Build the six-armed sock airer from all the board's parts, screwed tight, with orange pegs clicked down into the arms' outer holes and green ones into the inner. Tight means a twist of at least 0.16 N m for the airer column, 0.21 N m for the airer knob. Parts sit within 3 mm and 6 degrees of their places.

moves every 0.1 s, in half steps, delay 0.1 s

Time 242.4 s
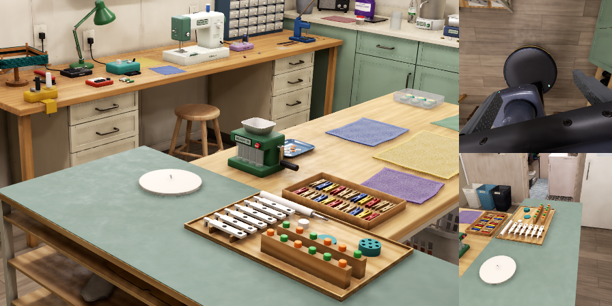C521 R241650734500600499462499408110e192585802

hold
R500494500
R500482500e500482500
R500466500e500464500
R499454498e500456500
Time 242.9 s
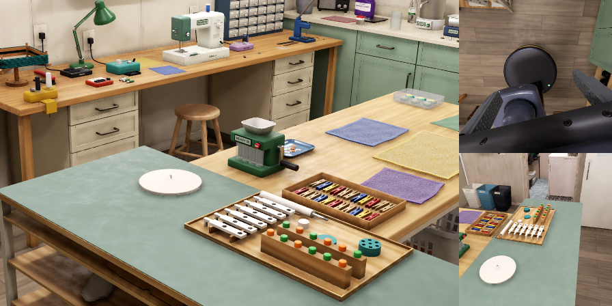C521 R242647734500600499462499408110e192584802

R499450498e500458500
R500452500e500458500
R500458500e500458500
R500460500e500458500
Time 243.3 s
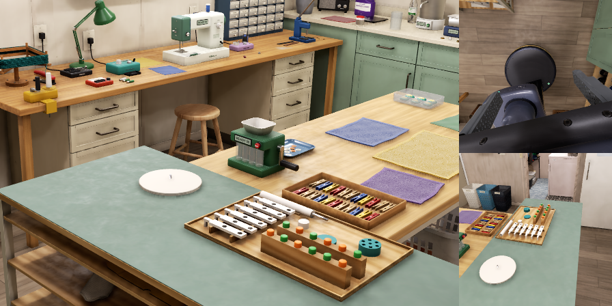C521 R242637734500600499462499408110e192574802

R500472500e500460500
R500488500e500476500
hold
hold
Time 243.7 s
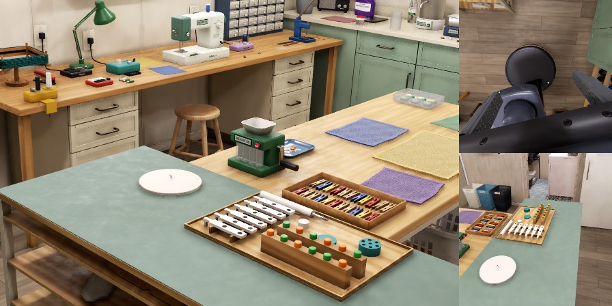C521 R242632734500600499462499408110e192567802

hold
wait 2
B501498502
B503493506
B506488510
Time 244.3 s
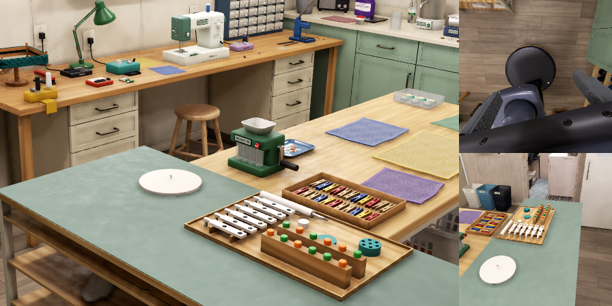C521 R242632734500600499462499407110e192567800

B509484514
B511480518
B513475522
B516470526
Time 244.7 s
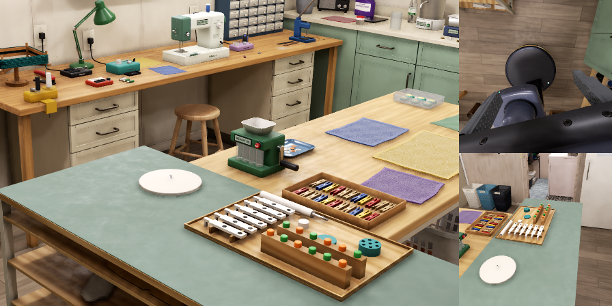C521 R245632729500600499466499406110e193567794

B518467529
B520463533
B522459537
B524455540
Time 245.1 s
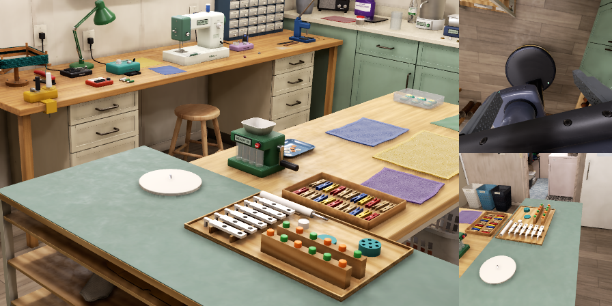C521 R253632718500600499474499403110e195567779

B527451543
B529449545
B530446548
B532443551
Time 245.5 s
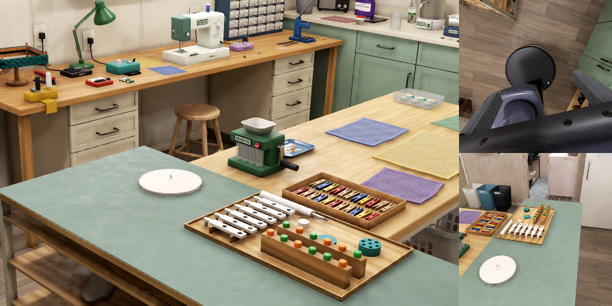C521 R268632703500600499488499401110e203567751

B533442553
B534441553
B535439555
B535437556
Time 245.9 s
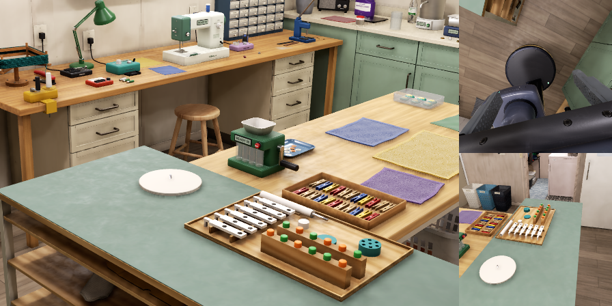C521 R286632688500600499505499400110e215567725

B536436558
B537435559
B537436557
B537435558
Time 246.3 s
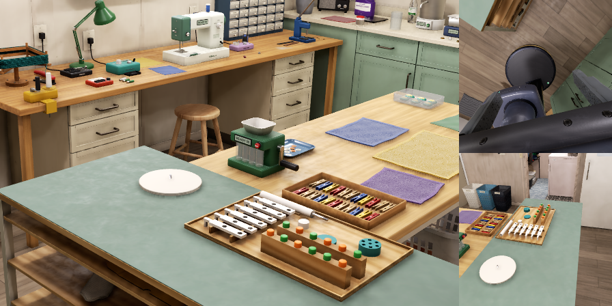C521 R306632677500600499520499402110e228567706

B537435559
B536437557
B535438555
B536438556
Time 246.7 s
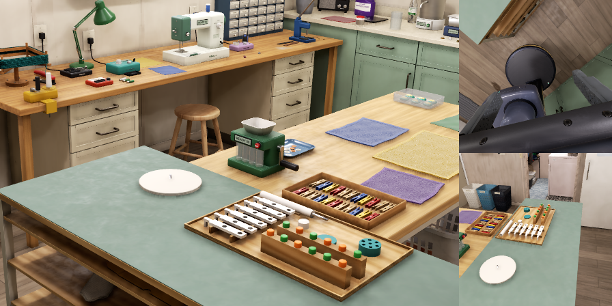C521 R334632668500600499539499408110e254567678

B534440554
B533442552
B531445549
B530446548
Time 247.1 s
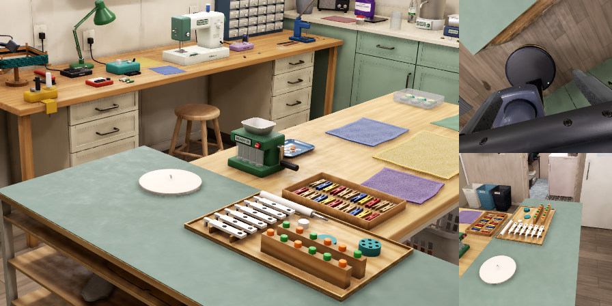C521 R355632664500600499551499414110e271567666

B528449545
B526454542
B524456540
B522459536
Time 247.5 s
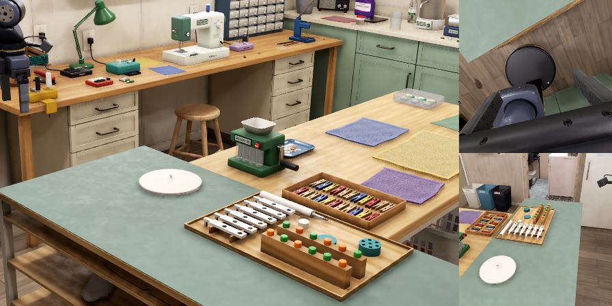C521 R378632664500600500564499423110e297567652

B520463533
B518467530
B515472525
B513475522
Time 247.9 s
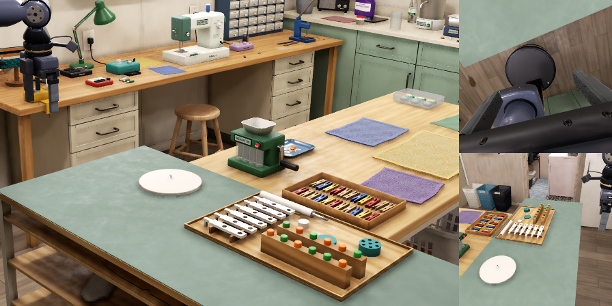C521 R391632666500600500570499429110e309567647

B511479518
B508484514
B506489510
B503494505
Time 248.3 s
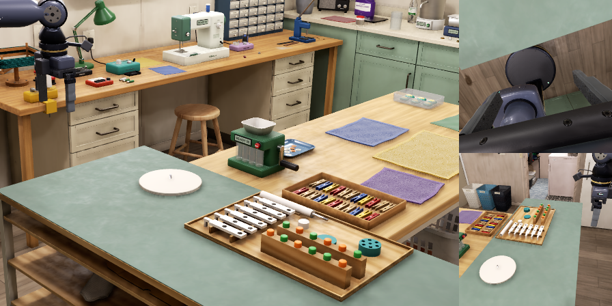C521 R399632667500600500574499433110e319567644

hold
hold
hold
hold
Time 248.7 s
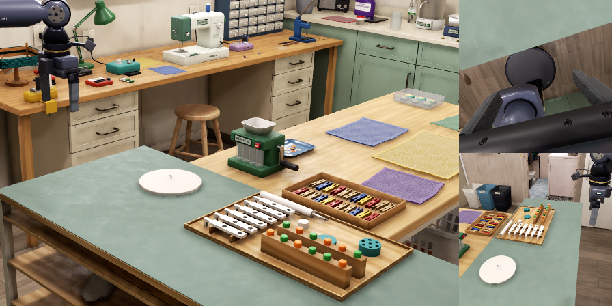C521 R400632668501600500575499434110e320567643

R509510514500506500460
R520524533499512498460
R535542556498520496460
R546554575499528494460
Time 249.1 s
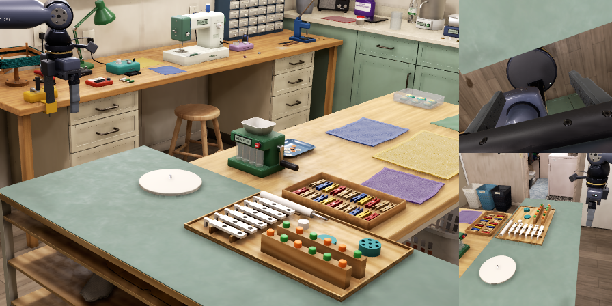C521 R403635672501600499571498429091e326566645

R554564587498532492460
R556566591498534492460
R557568593500534491462
R558568592502534490500
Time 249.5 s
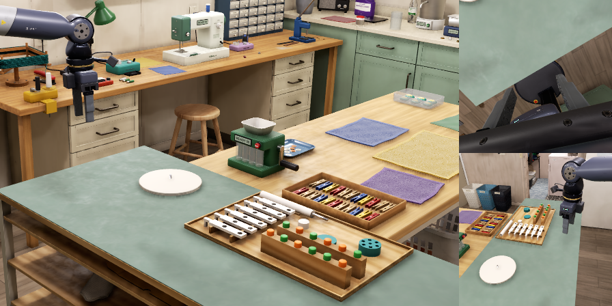C521 R413647689506600497554494416059e339567652

R559568594503534492500
R557568593503534492500
R556566591502534490500
R557568593502534490500
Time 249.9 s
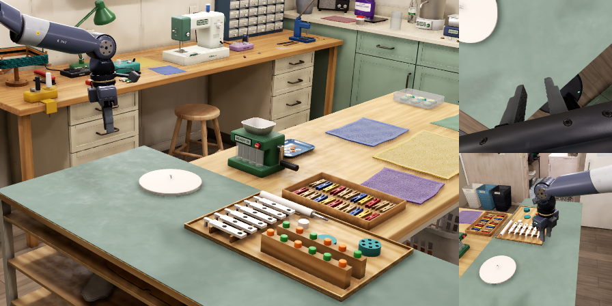C521 R427664711511599495528492404030e360575670

R558566592504534489500
R558566592504534489500
R558566590504534489500
R557568593505534491500
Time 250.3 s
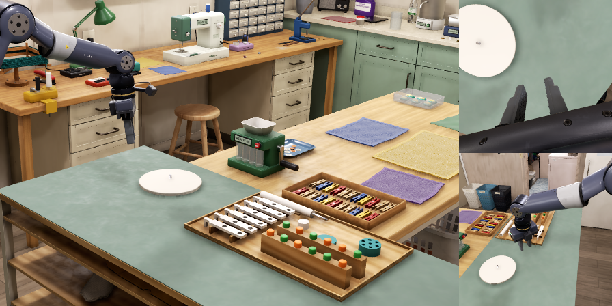C521 R438677729516599493505492400030e370585682

R558566590507532490500
R556566591506532489500
R549556576504528489500
R541548565505524491500
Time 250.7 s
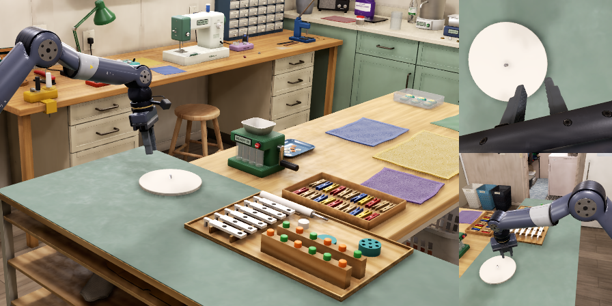C521 R451693751521597491478496403030e384610702

R532536545506518493500
R522530529503512496500
R516526515501506497500
R511522504
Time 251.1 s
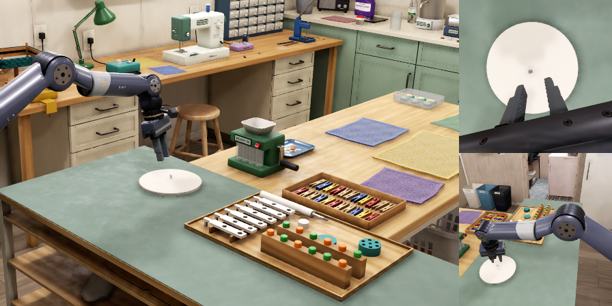C521 R458701761523597491466499406030e388624707

R504512500502500499500
hold
hold
hold
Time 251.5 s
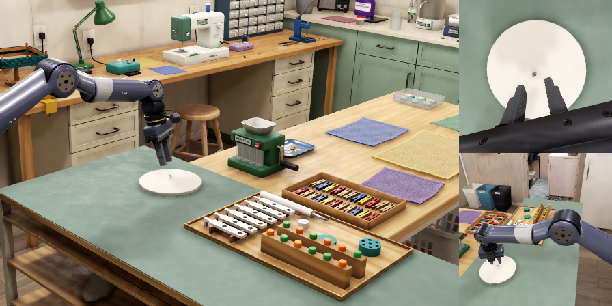C521 R459704761524597491466500406030e388625707

hold
hold
R500496496
hold
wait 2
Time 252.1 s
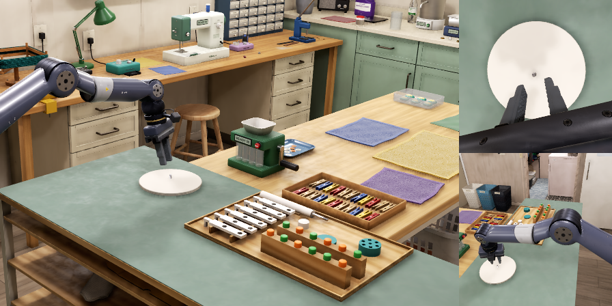C521 R459703761524597491466500406030e388624707

R505514496
R511530495
R515540495
R514536496
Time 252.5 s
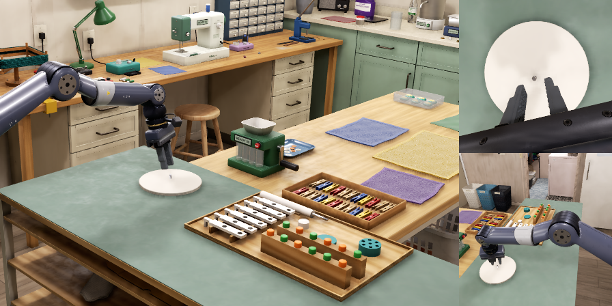C521 R460708760524597491466500406030e389627707

R508530494
R506524495
R503514496
hold
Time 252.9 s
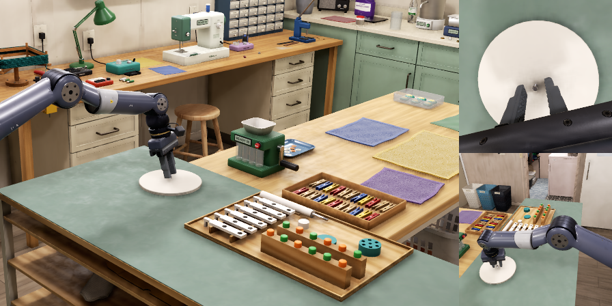C521 R462714760524597491466500406030e391632708

hold
R499496498500500500470
hold
hold
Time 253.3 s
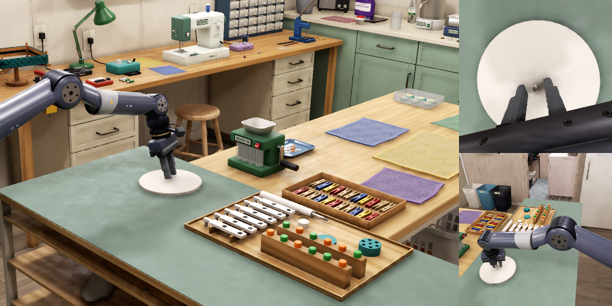C521 R463714760524597491466500406019e391633708

hold
hold
hold
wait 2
R495498485
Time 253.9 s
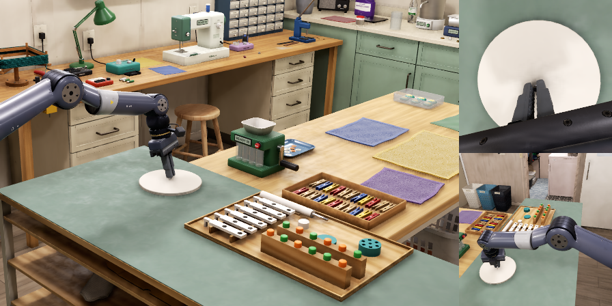C521 R463714760524597491466500406007e391633708

R488498470
R479498446
R472498425496502502500
R471496414
